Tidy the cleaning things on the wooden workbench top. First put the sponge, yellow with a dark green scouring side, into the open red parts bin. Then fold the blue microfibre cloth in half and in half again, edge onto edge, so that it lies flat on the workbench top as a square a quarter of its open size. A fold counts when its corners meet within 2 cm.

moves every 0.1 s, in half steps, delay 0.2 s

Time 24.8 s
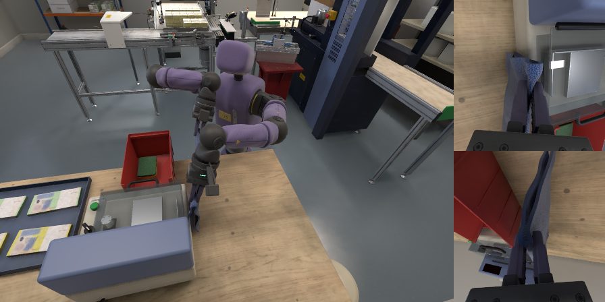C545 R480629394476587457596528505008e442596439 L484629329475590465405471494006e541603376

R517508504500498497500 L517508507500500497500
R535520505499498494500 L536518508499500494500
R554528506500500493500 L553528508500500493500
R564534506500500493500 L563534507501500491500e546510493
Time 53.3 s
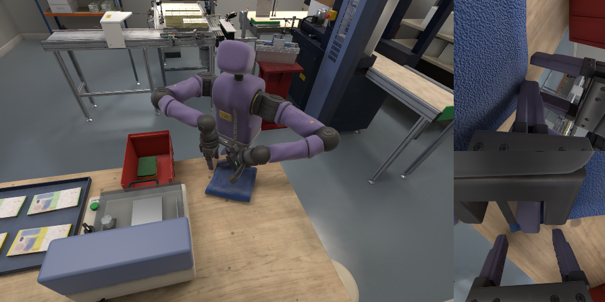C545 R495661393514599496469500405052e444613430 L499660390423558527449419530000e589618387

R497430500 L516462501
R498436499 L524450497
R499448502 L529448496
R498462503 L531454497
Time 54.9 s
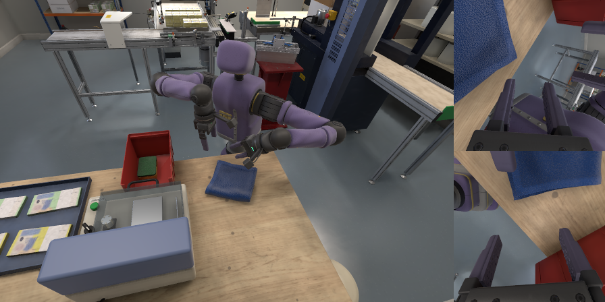C545 R491635393514599496469500405068e446600433 L514639388430565530448425541040e598619395

R483482507 L537462499483526486500
R483484507 L533464498485524487500
R487488505 L524472500490518490500
R492492504 L516482501492512494500
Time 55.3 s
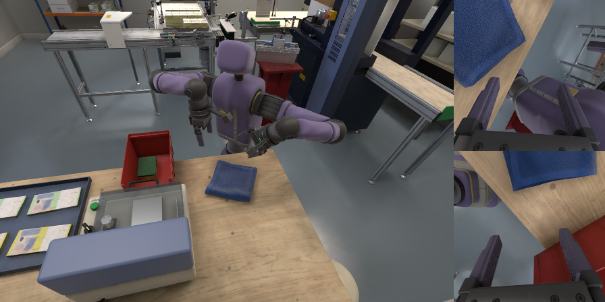C545 R487631394514599496469500405068e444599435 L522631386444576533451437560068e596616394

L506492502495506497500
R499498504 L500496503
hold
hold
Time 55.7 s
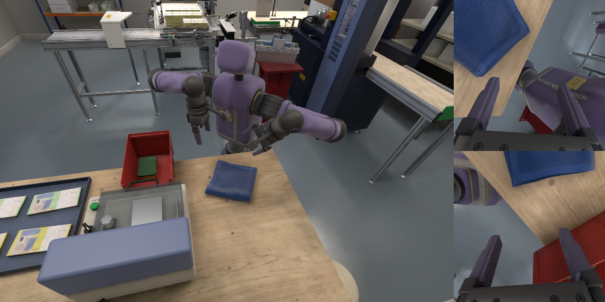C545 R486629394514599496469500405068e443598436 L525628386449579534453442566068e595613393

hold
hold
hold
hold
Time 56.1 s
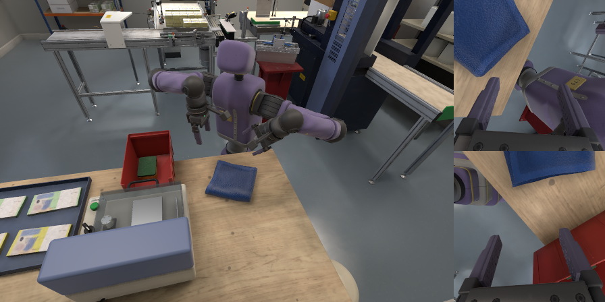C545 R486629394514599496469500405068e443598436 L525628386449579534453442566068e595613393

hold
hold
hold
hold
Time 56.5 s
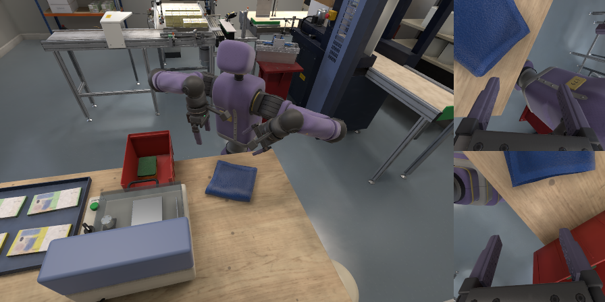C545 R486629394514599496469500405068e443598436 L525628386449579534453442566068e595613393

done
